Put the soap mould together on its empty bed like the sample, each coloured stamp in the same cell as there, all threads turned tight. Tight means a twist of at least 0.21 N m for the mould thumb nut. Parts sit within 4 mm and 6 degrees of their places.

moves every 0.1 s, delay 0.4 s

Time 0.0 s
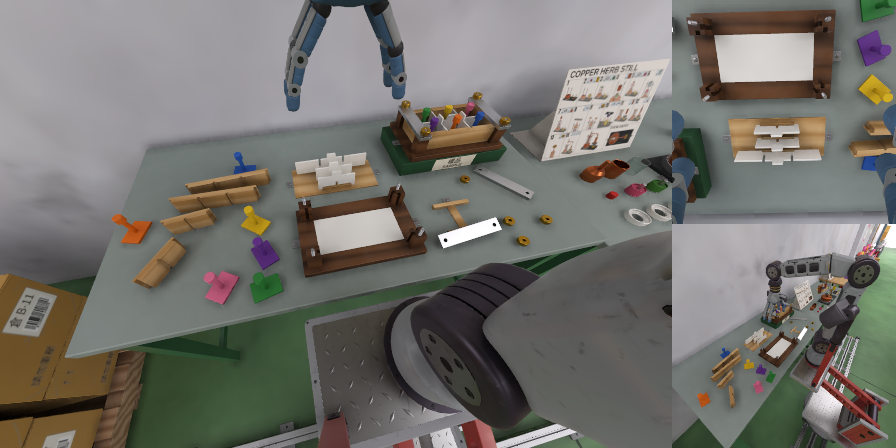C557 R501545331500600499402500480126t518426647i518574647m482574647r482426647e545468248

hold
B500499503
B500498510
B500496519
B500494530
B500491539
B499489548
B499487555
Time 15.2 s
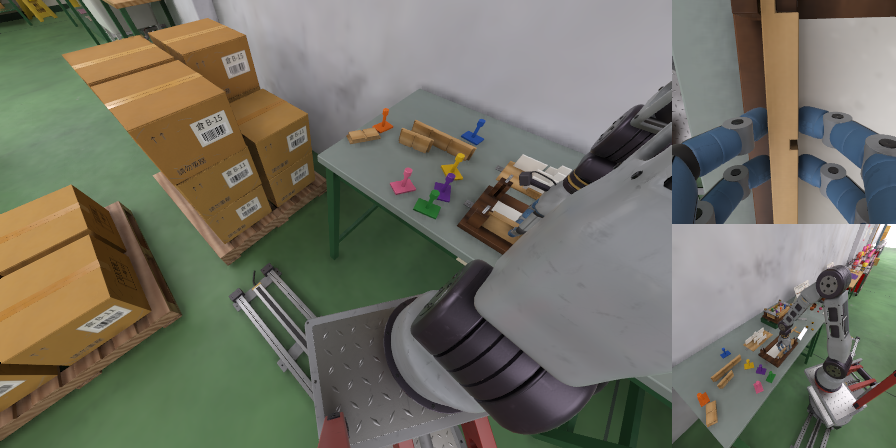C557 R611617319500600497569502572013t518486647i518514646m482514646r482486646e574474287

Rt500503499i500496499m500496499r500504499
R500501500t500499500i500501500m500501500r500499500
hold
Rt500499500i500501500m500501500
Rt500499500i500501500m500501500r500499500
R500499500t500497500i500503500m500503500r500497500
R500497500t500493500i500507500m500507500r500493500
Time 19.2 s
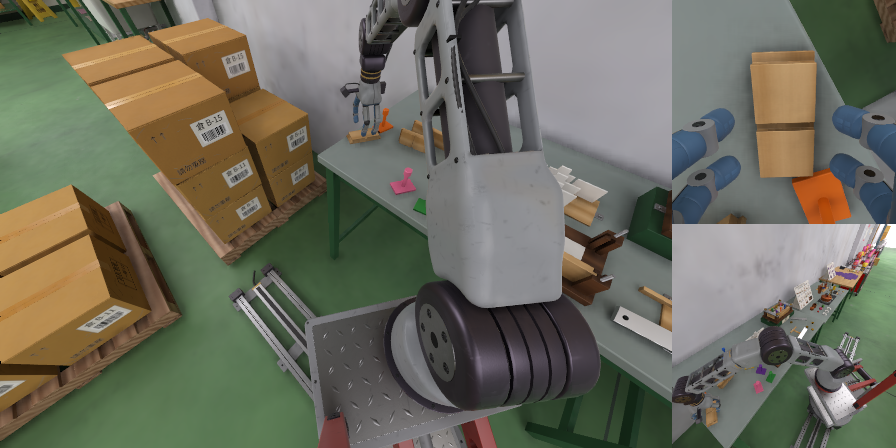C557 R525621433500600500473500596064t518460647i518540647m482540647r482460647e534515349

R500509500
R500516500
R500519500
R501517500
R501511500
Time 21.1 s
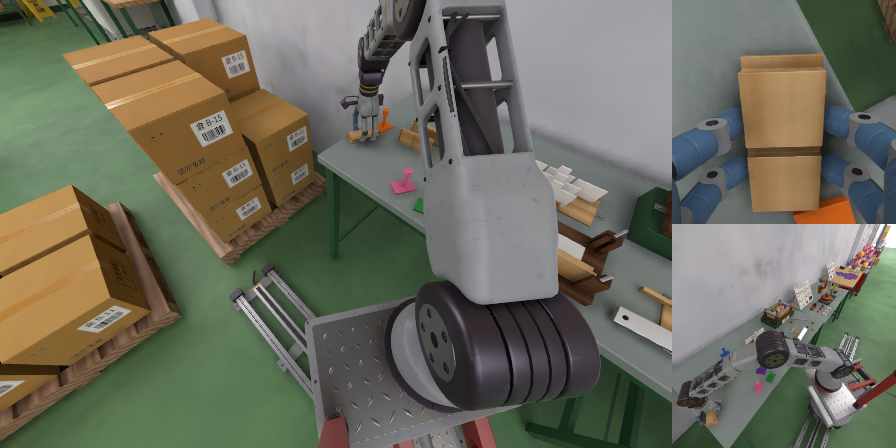C557 R525629433500600501473499596046t518469647i518531647m482531647r482469647e534519351

Ri500482495
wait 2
R501495498500499500500
R502489495500497500500
R504483489500489500500
R505481483500479500500
R507479477500468500500
R509478474500460500500
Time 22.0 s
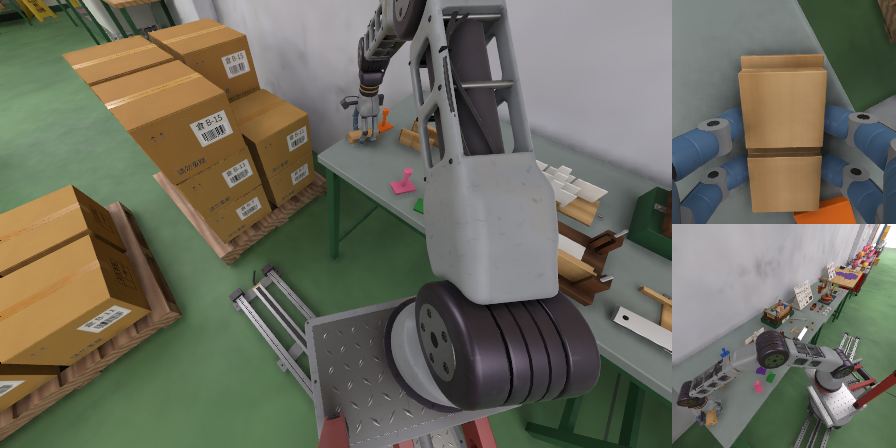C557 R526629433500600501473500596044t518470647i518530647m482530647r482470646e534518351

R510478472499456500500
R509480471499453500500
R509482471500452500500
R510482471500453499500
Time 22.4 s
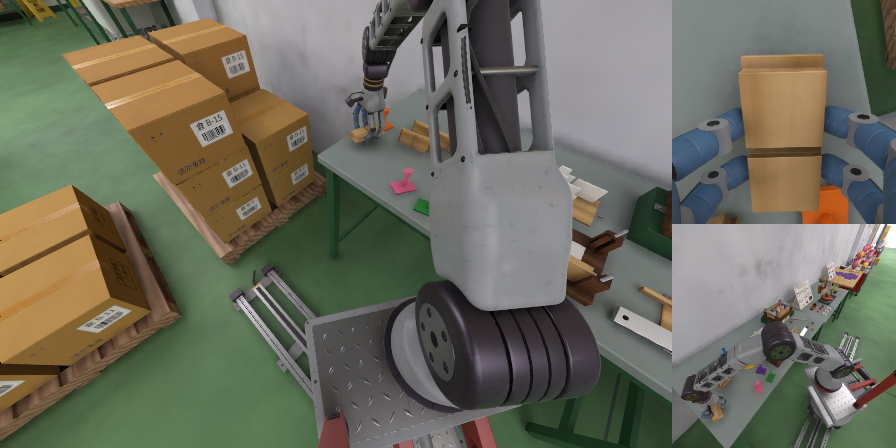C557 R528620424500600501439499579044t518470647i518530647m482530647r482470646e536505342

R511483470499453499500
R510483469499453500500
R510483468500454500500
R510484468500457499500
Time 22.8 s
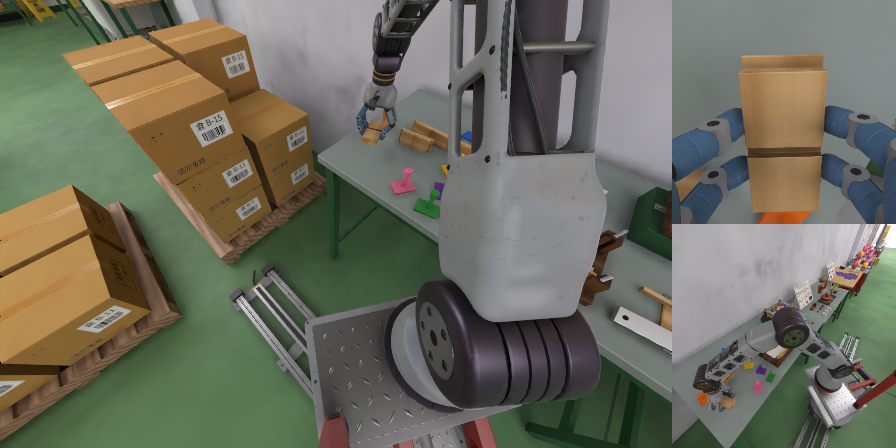C557 R532612413499600501405499530044t518470647i518530647m482530647r482470646e538497335

R510487470500465499500
R509490474499474500500
R507493480499485500500
R505497486
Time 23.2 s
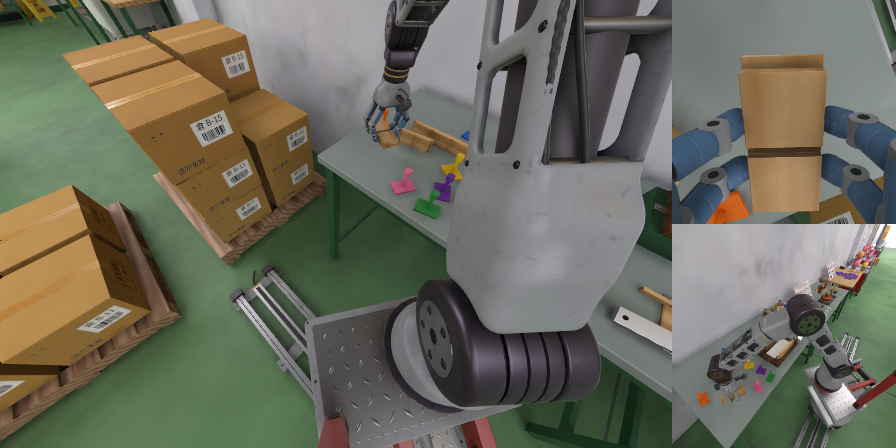C557 R537604398499600500411499454044t518470647i518530647m482530647r482470646e541484320

R503499492
hold
hold
hold
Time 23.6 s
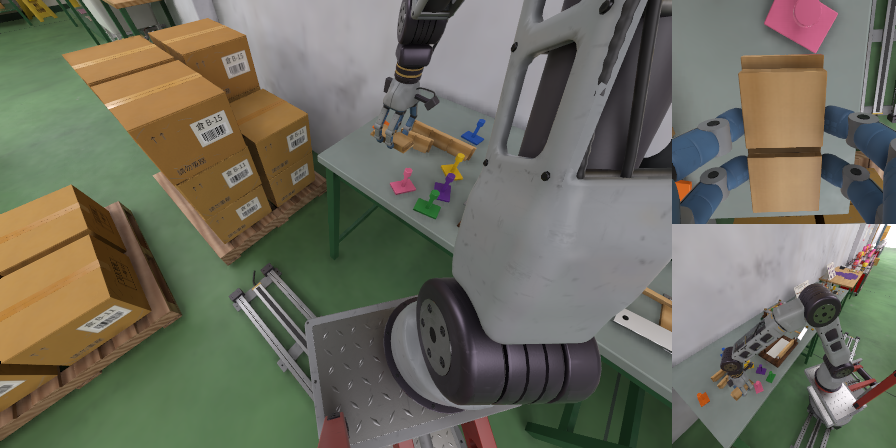C557 R540600388499600499430499428044t518470647i518530647m482530647r482470646e542480313

B499498500
B493495500
B484490500
B477484500
B469479500
